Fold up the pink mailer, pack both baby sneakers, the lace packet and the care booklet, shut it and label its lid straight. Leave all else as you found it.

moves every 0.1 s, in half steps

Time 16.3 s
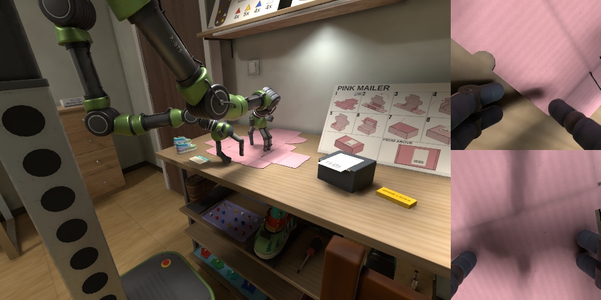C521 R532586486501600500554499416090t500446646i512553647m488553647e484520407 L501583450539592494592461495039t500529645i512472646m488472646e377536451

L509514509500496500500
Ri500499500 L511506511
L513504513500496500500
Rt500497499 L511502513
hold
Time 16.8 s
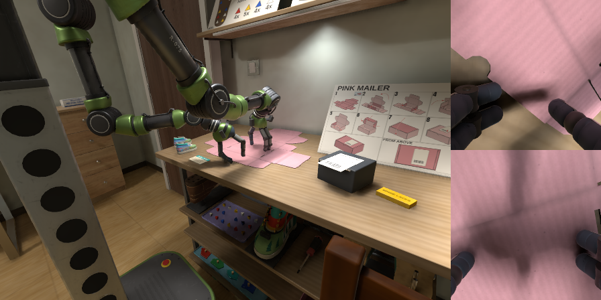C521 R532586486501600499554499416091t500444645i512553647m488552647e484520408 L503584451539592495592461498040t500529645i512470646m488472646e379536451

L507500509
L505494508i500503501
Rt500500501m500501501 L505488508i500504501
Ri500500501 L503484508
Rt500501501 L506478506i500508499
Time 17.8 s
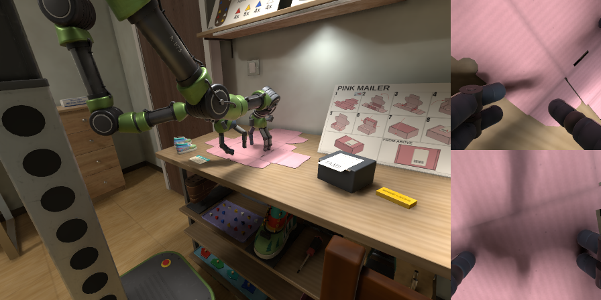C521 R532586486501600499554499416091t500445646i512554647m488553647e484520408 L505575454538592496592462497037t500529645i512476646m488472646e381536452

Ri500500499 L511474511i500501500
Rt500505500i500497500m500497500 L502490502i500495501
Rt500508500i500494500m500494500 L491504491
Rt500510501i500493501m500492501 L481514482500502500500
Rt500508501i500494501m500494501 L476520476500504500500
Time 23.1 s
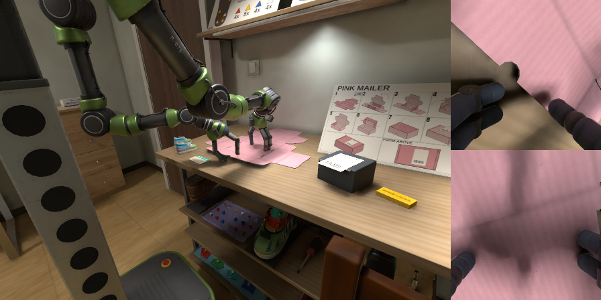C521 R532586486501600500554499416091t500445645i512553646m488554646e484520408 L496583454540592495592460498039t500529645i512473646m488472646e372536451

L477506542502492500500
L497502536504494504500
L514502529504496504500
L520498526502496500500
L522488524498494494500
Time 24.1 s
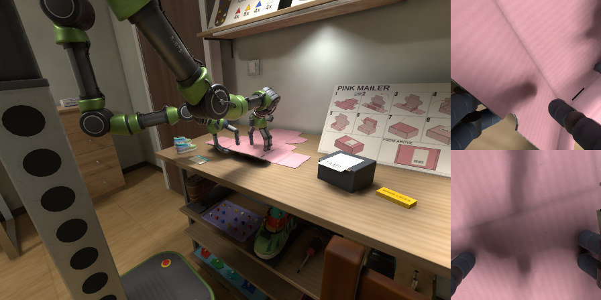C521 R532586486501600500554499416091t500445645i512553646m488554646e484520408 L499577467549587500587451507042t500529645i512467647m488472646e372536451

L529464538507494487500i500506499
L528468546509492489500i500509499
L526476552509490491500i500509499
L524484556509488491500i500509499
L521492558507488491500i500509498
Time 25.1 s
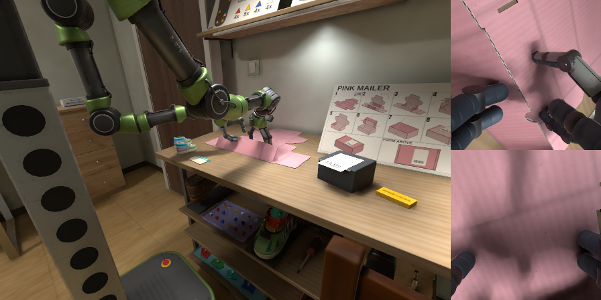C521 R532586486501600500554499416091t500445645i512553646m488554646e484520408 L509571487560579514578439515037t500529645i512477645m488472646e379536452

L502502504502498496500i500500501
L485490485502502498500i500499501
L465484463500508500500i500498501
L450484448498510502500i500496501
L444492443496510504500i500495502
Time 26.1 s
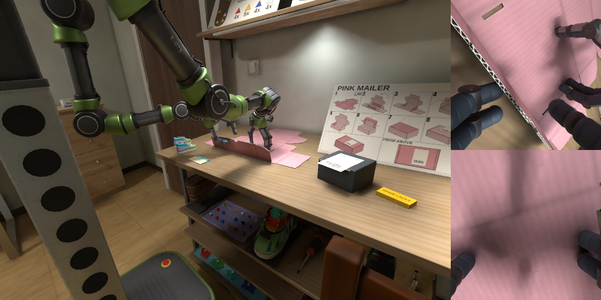C521 R532586486501600500554499416091t500445645i512553646m488554646e484520408 L497569476559580509579440511040t500529645i512472647m488472646e367535449

hold
L498502502500500502500
L486510519499498508500
L471518538501494514500
L460524551501494518500
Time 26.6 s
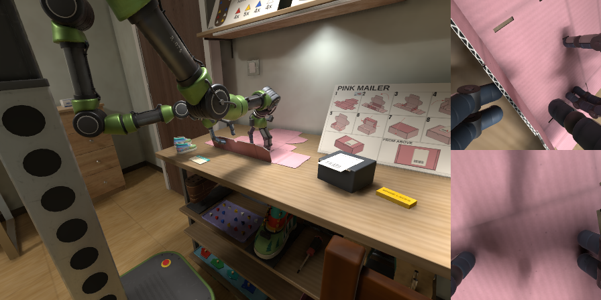C521 R532586486501600500554499416091t500445645i512553646m488554646e484520408 L494571480555583510582444513039t500529645i512472646m488472646e366535449

L456526555501494518500
L456526555501494518500
L456526555500494520500
L456526555500494520500
L459524555499496518500
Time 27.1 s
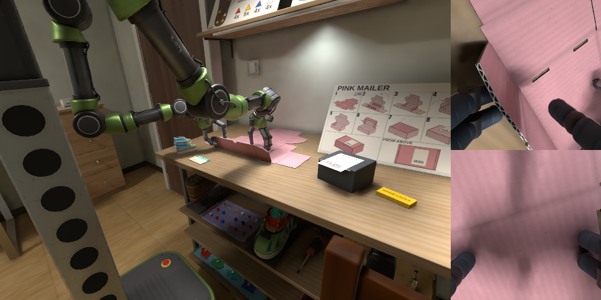C521 R532586486501600500554499416091t500445645i512553646m488554646e484520408 L484577493542590512588456516039t500529645i512472646m488472646e366535447

L484514549497506514500
L513500543495518512500
L535490535496530506500
L546486530496536502500
L552486532498540498500
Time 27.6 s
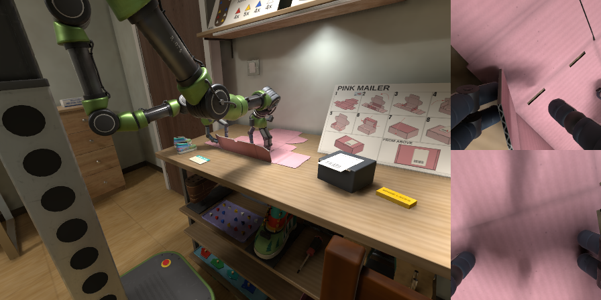C521 R532586486501600500554499416091t500445645i512553646m488554646e484520408 L488577501538592502592462501040t500529645i512471646m488472646e376536451

L558486533498540496500i500502500
L559488519498542494500
L556488496497544492500
L546490474495544492500
L538494457495544492500m500502500
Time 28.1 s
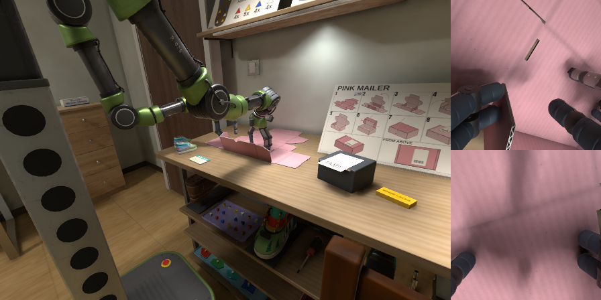C521 R532586486501600500554499416091t500445645i512553646m488554646e484520407 L499574501541590487586457472040t500529645i512472646m488470647e391534462

L530496450495542492500m500503500
L526500450496542494500
L520502453496538494500m500503500
L516502455496536496500
L507504458496530498500m500503499
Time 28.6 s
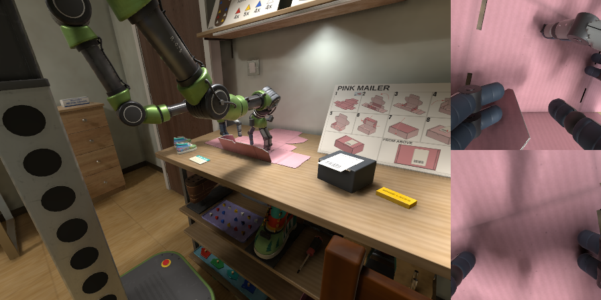C521 R532586486501600500554499416091t500445645i512553646m488554646e484520407 L504574490539588473572452449039t500529645i512472646m488472647e398532466

L502502470496524498500
L496502500496512500500
L493498532496502500500
L482496553494494504500
L473494560492490505500
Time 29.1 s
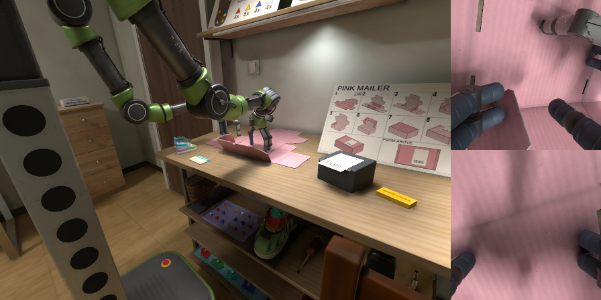C521 R532586486501600500554499416091t500445645i512553646m488554646e484520407 L502574494538587468569450447038t500529645i512472646m488474646e400531469

L478478570492488503500
L493460584494488502500m500499500
L510456597498486500500
L520466602502484500500
L528486605506480502500
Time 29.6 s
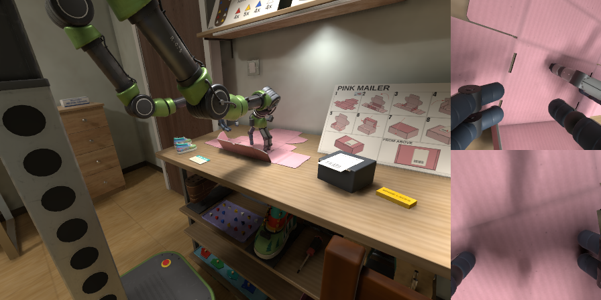C521 R532586486501600500554499416091t500445645i512553646m488554646e484520407 L502567511540586468574449455039t500529645i512472646m488473646e404528478

L534504605508478505500
L540524600509478507500
L543542592513478509500
L541566569515478513500
L534578547515482517500
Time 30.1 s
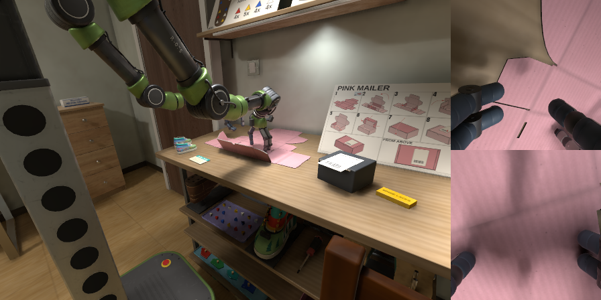C521 R532586486501600500554499416091t500446645i512553646m488554646e484520407 L511575534538591482584458466039t500529645i512472646m488473646e413519489

L522562524509488513500
L509532509506494506500
hold
hold
hold
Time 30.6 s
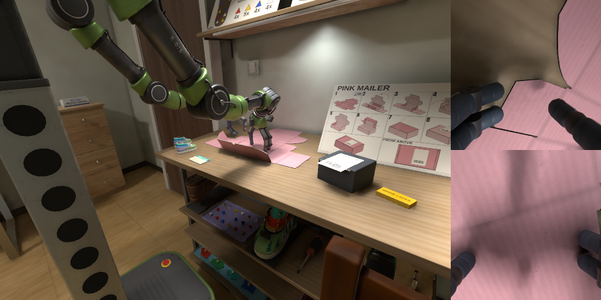C521 R532586486501600500554499416091t500446645i512553646m488554646e484520407 L512581537535593487587463468039t500529645i512472646m488473646e417517491

hold
hold
L502500498
L502502498
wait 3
L500502500
L500504500
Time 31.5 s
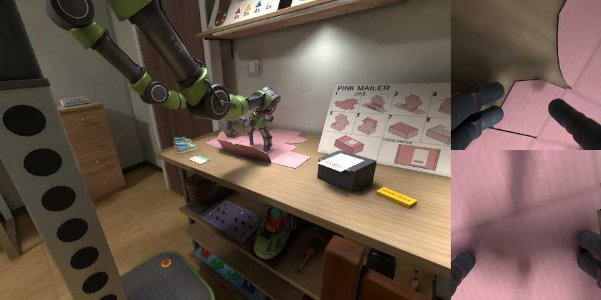C521 R532586486501600500554499416091t500445645i512553646m488554646e484520407 L513582536535593487587463468039t500529645i512472646m488473646e417516491

L502514500
L502520498
L506518494
L509510491
L511504489i500499500
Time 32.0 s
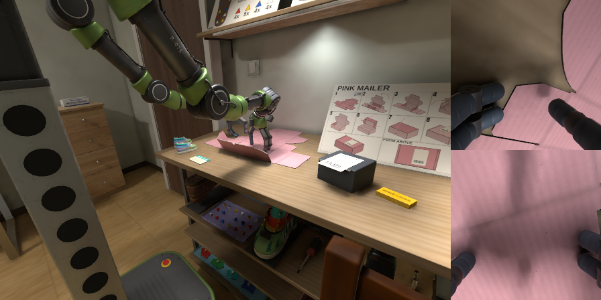C521 R532586486501600500554499416091t500446645i512553646m488554646e484520407 L513584536535593487587463468039t500529645i512473646m488473646e418515492

L511502487
L509500489m500500501
L507500491
L503498492
L501494492
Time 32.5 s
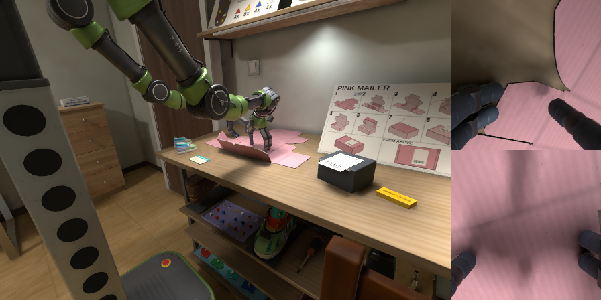C521 R532586486501600500554499416091t500446645i512554646m488554646e484520407 L515584535535593487587463467041t500529645i512472646m488468647e419515491

L500490494m500506499
L502484494m500507499
L504480494m500509498
L505476492
L509472491m500511498
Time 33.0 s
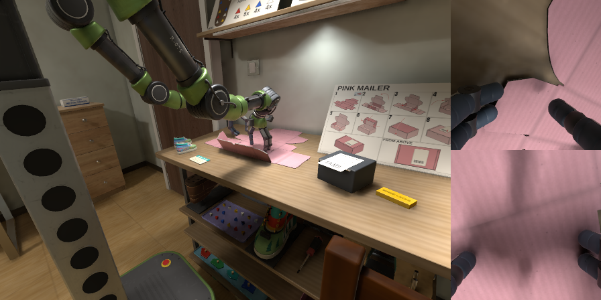C521 R532586486501600500554499416091t500446645i512554646m488554646e484520407 L515580534535593487587463467042t500529645i512472646m488467647e418517490

L511470487m500511498
L513470485m500512498
L513474483m500513497
L509486489m500514497
L502500496
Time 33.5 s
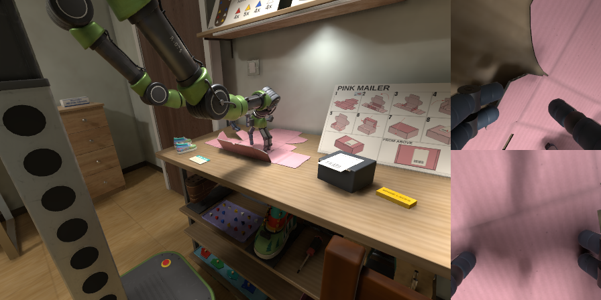C521 R532586486501600500554499416091t500446645i512554646m488554646e484520407 L516574533534593487587463467041t500529645i512472646m488469646e418517489

L493512507m500513498
L487516517m500512498
L480520522
L478520524m500507499
L483514517m500495501
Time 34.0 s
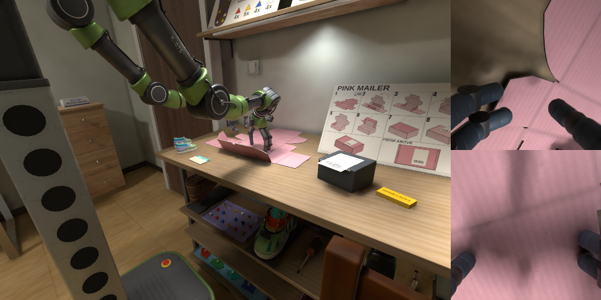C521 R532586486501600500554499416091t500445645i512553646m488554646e484520407 L513577536535593487587463468035t500529645i512472646m488482644e417517490

L491506507m500491502
Lm500491502
L500500500
hold
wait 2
L500500500
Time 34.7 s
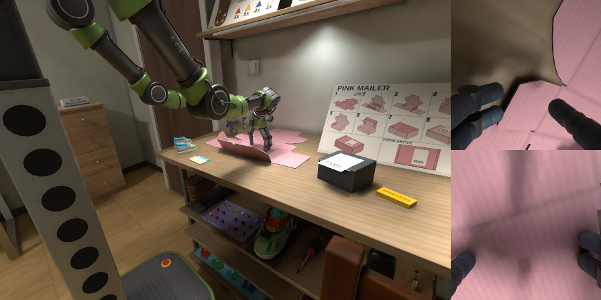C521 R532586486501600500554499416091t500446645i512553646m488554646e484520407 L512578537535593487587463468039t500529645i512472646m488473647e417517491

hold
hold
L500522502502498500500
L500542504502496500500
L506540496
L515520487500502500500
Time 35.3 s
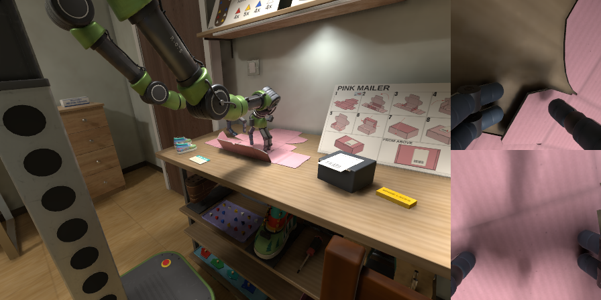C521 R532586486501600500554499416091t500446645i512554646m488554646e484520407 L512583538535593488588463469039t500529645i512472646m488473647e417516491

L522504480
L524498478
L528492478
L534484479500500498500
L534476479
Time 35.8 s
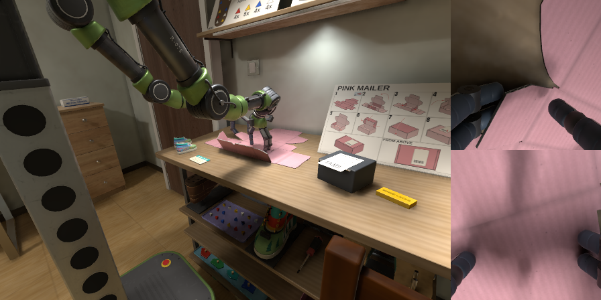C521 R532586486501600500554499416091t500446645i512554646m488554646e484520407 L518582533535593487587462468040t500529645i512472646m488472647e420515491

L532470474498500498500
L528468474496502498500
L530468470494502498500
L533474467494502498500
L535482465496500498500m500503499
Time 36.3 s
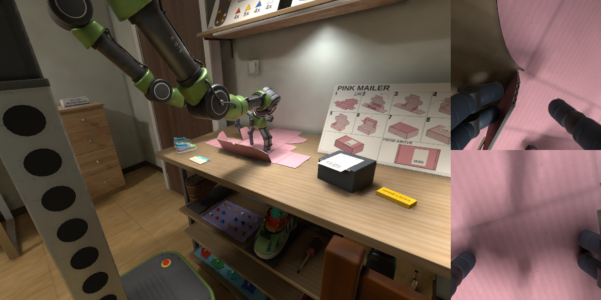C521 R532586486501600500554499416091t500446645i512554646m488554646e484520407 L525576526537592484586460468040t500529645i512472646m488470647e423514489

L537492463
L537500461498500496500m500504499
L537510461502498496500
L535520463504498496500
L531530466508498499500
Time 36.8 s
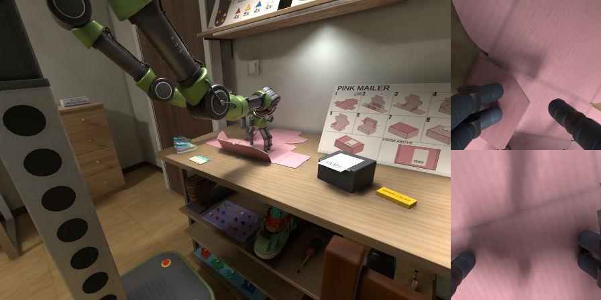C521 R532586486501600500554499416091t500446645i512554646m488554646e484520407 L533577518539591486585459468039t500529645i512472646m488472646e426514486

L524534474508498499500m500503500
L516530481510496499500
L507518491
L494488506500500496500
L478460520492504495500m500499500
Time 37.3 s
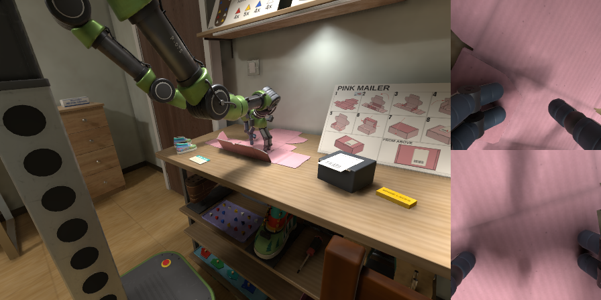C521 R532586486501600500554499416091t500445645i512553646m488554646e484520407 L535580516540591490585459467038t500529645i512472646m488475646e428514483

L461448541490504495500
L446452554492502497500m500497501
L431454557494502498500
L422452550494504498500
L408456541494506498500m500499500
